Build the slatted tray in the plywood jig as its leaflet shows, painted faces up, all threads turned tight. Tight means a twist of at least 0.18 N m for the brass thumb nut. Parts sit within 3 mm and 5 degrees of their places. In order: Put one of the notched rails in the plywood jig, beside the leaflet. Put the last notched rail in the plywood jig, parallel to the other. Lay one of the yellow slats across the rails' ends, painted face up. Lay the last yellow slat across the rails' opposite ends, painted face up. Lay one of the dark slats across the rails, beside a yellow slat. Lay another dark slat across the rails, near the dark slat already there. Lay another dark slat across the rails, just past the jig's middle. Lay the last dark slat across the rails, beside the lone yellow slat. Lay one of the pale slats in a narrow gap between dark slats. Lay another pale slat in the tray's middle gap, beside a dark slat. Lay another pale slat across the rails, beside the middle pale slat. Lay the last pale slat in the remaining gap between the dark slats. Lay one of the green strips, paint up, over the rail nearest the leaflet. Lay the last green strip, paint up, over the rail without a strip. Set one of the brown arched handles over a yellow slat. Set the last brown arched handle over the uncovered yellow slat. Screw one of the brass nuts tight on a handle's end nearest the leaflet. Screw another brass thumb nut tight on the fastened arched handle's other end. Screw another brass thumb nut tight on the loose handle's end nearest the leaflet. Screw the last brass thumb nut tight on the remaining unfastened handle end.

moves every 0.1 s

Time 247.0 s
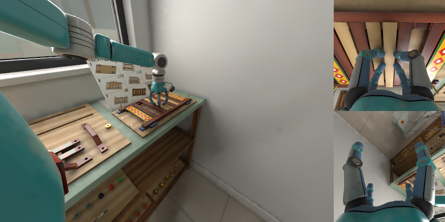C532 R576483283500600500426500567126t500427623i572500623m500572623r428500623e606458224 L493570383500600501507501400029t500521622i521500622m500478623r478500622e439498339 E542532

L500499499
L498499498
L498499498
L499500500
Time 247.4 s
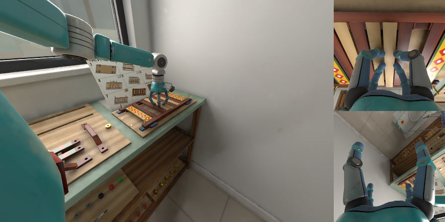C532 R576483283500600500426500567126t500427623i572500623m500572623r428500623e606458224 L493570383500600501506501400029t500521622i521500622m500478623r478500622e438498339 E542532

hold
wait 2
Li489500495m500513494
Lt500497498i493500497m500508496r508500496
Lt500504500i502500499m500499499r499500499
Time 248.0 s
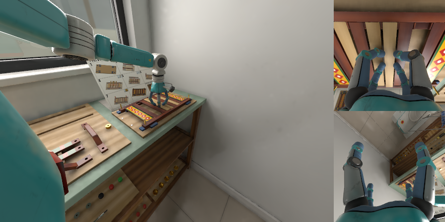C532 R576483283500600500426500567126t500427623i572500623m500572623r428500623e606458224 L493570384500600500506500400029t500521621i521500622m500478622r477500622e439498339 E542532

Lt500509502i508500501m500492501r493500501
Lt500510502i510500501m500491501r492500501
Lm500490501r492500501
Lt500505501i504500501m500492501r494500501
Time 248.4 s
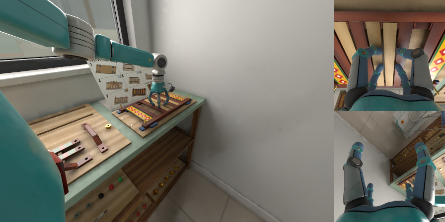C532 R576483283500600500426500567126t500427623i572500623m500572623r428500623e606458224 L493570384500600500507500400046t500530623i530500622m500471623r470500623e439498339 E542532

Li502500501m500494501r496500501
hold
L499496499
L499490500r498500500
L496480501t500499500m500501500r501500500
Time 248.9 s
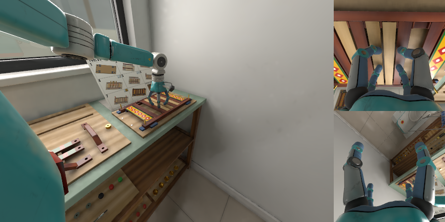C532 R576483283500600500426500567126t500427623i572500623m500572623r428500623e606458224 L493570383500600500507500400052t500532624i531500623m500466623r468500624e438497339 E542532

L490473501m500503500
L475476504
L462483506500501500500
L460491507
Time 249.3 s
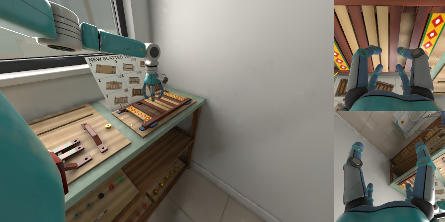C532 R576483283500600500426500567126t500427623i572500623m500572623r428500623e606458224 L484560385500600501506501400049t500531624i531500623m500469623r469500624e429491339 E542532

L466496506
L477498504
L486499502
L493499500
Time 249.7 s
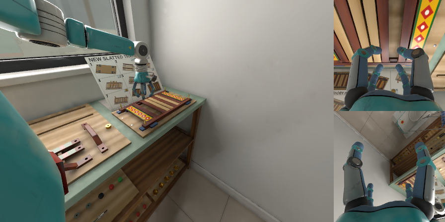C532 R576483283500600500426500567126t500427623i572500623m500572623r428500623e606458224 L473559388500600501506501400048t500531624i531500623m500469623r469500624e422489338 E542532

hold
hold
hold
B498500500
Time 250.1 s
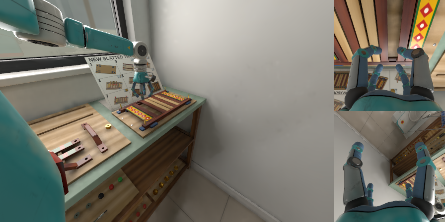C532 R576483283500600500426500567126t500427623i572500623m500572623r428500623e606458224 L472559388500600501506501400048t500531624i531500623m500469623r469500624e421489338 E542532

B490500500
L499498499 B479500500
L497497497500500500500 B468500500
B459500500
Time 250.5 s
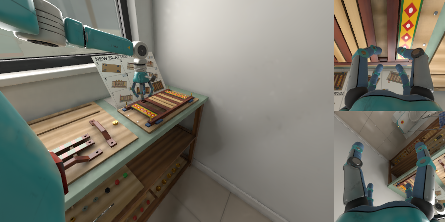C532 R576483283500600500426500567126t500427623i572500623m500572623r428500623e605458223 L472560387500600500506500400048t500531624i531500623m500469623r469500624e421489338 E542532

B451500500
L500498500 B443500500
B437500500
B434500500
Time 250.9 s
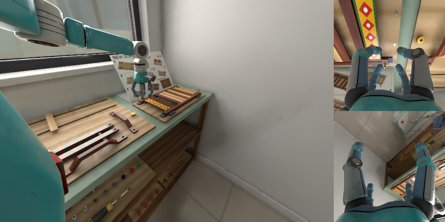C532 R576483283500600500426500567126t500427623i572500623m500572623r428500623e606458224 L472559388500600500506500400048t500531624i531500623m500469623r469500624e421489338 E542532

B432500500
B433500499
B436500499
B440500499
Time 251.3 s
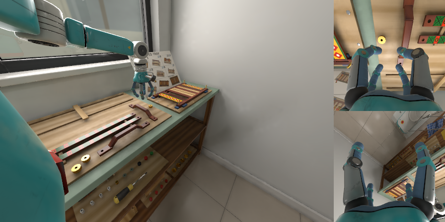C532 R576483283500600500426500567126t500427623i572500623m500572623r428500623e606458224 L472559388500600500506500400048t500531624i531500623m500469623r469500624e422489338 E542532

B447500499
B456500499
B465500499
B475500499
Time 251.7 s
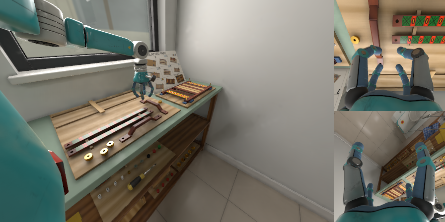C532 R576483283501600500426500567126t500427623i572500623m500572623r428500623e607458225 L473559388500600500506500400048t500531624i531500623m500469623r469500624e423489339 E542532

B487500499
hold
hold
hold
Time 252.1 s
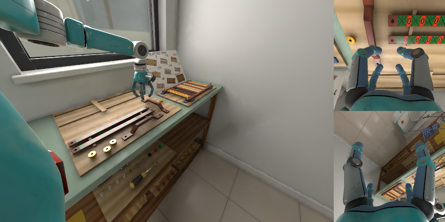C532 R576484283500600500426500567126t500427623i572500623m500572623r428500623e605458223 L472559388500600500506500400048t500531624i531500623m500469623r469500624e421489338 E542532

hold
hold
hold
hold
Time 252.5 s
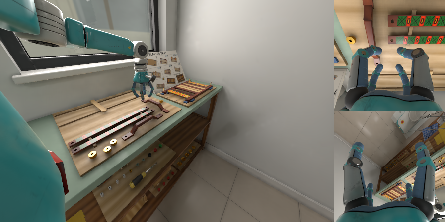C532 R576483283500600500426500567126t500427623i572500623m500572623r428500623e606458224 L472559388500600500506500400048t500531624i531500623m500469623r469500624e422489338 E542532

hold
hold
L494498499t500499500i499500500m500501500r501500500
L486499499
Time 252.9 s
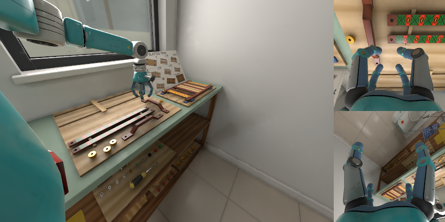C532 R576483283500600500426500567126t500427623i572500623m500572623r428500623e606458224 L471559388500600500506500400047t500530624i530500623m500470623r469500624e421489338 E542532

L474499498
L462498497
L448498496
L439498496
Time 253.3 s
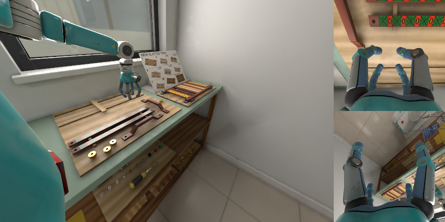C532 R576483283500600500426500567126t500427623i572500623m500572623r428500623e606458224 L456559387500600500506500400046t500530624i530500623m500470623r470500624e410485335 E542532

L433498495
L432498495
L432500495
L436503496
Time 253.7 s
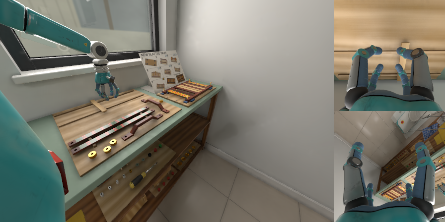C532 R576483283500600500426500567126t500427623i572500623m500572623r428500623e606458224 L424560385500600500506500400046t500530624i530500623m500470623r470500624e396476327 E542532

L447509497
L461513497
L478515498
L492513499
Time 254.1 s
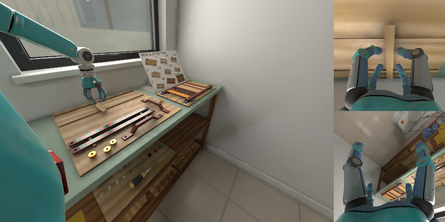C532 R576483283500600500426500567126t500427623i572500623m500572623r428500623e606458224 L411565385500600500506500400046t500530624i530500623m500470623r470500624e392476324 E542532

L499507499
hold
hold
hold
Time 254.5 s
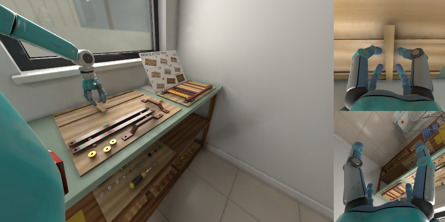C532 R576483283500600500426500567126t500427623i572500623m500572623r428500623e606458224 L410567385500600500506500400046t500530624i530500623m500470623r470500624e392477324 E542532

L499500500
L499502501
L498506501
L497509502
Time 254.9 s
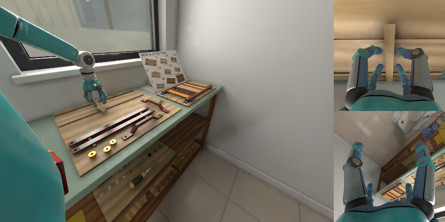C532 R576483283500600500426500567126t500427623i572500623m500572623r428500623e606458224 L410569385500600500506500400046t500530624i530500623m500470623r470500624e392479324 E542532

L498511501
L499511500
L499507500
L499504500
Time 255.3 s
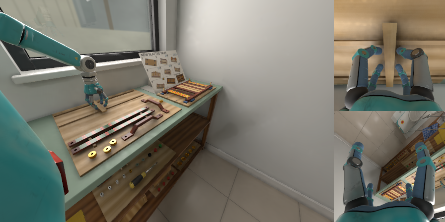C532 R576483283500600500426500567126t500427623i572500623m500572623r428500623e606458224 L409573386500600500506500400046t500530624i530500623m500470623r470500624e394483325 E542532

hold
hold
hold
L499499499t500494500i495500500m500506500r506500500
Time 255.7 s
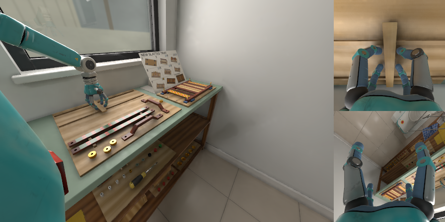C532 R576483283500600500426500567126t500427623i572500623m500572623r428500623e606458224 L409574386500600501506501400046t500530624i530500623m500470623r470500624e394483325 E542532

L499500499
Lt500494500i494500500m500506500r506500500
Lt500494500i494500500m500506500r506500500
Lt500498499i499500499m500502499r502500499
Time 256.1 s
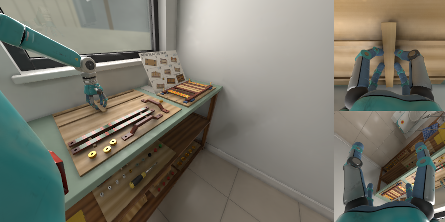C532 R576483283500600500426500567126t500427623i572500623m500572623r428500623e606458224 L409574386500600501506501400035t500524624i525500624m500475624r476500624e394483325 E542532

Lt500495498i493500497m500507497r507500497
Lt500491495i487500494m500513494r513500494
Lt500489495i484500493m500516493r516500493
Li485500494
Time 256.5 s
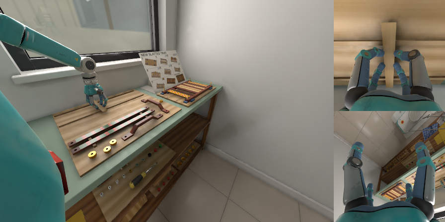C532 R576483283500600500426500567126t500427623i572500623m500572623r428500623e606458224 L409574386500600501506501400031t500521622i523500622m500477622r478500622e394483325 E542532

L500498499r513500495
L500494499r514500494
L501487499
L505475500
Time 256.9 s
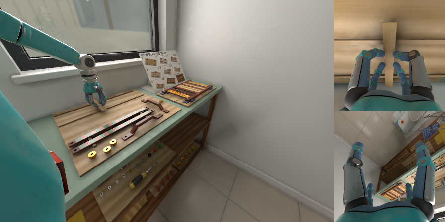C532 R576483283500600500426500567126t500427623i572500623m500572623r428500623e606458224 L410570385500600500506500400028t500520622i522500622m500478622r478500622e393481325 E542532

L513466499
L533467498
L552475495
L564485494
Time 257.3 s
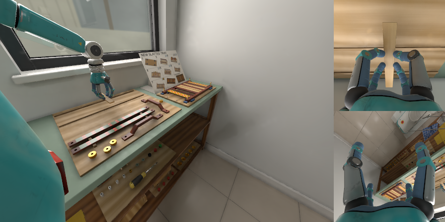C532 R576483283500600500426500567126t500427623i572500623m500572623r428500623e606458224 L426559384500600501506501400028t500520622i522500622m500478622r478500622e394474326 E542532

L568493494
L569498494
L569499493
L569499493
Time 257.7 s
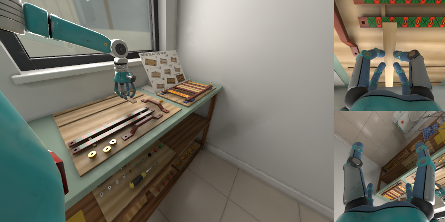C532 R576483283500600500426500567126t500427623i572500623m500572623r428500623e606458224 L452558381500600500506500400028t500520622i522500622m500478622r478500622e404481332 E542532

L565499493
L555499494
L544499495
L530498497500500499500
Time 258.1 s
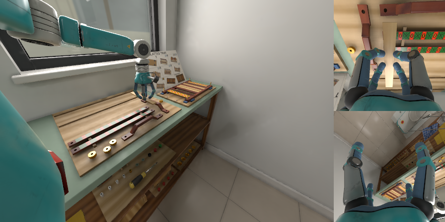C532 R576483283500600500426500567126t500427623i572500623m500572623r428500623e606458224 L478558379500600500506500400028t500520622i521500622m500478622r478500622e419489337 E542532

L518498498
L508498498
L502499499
hold
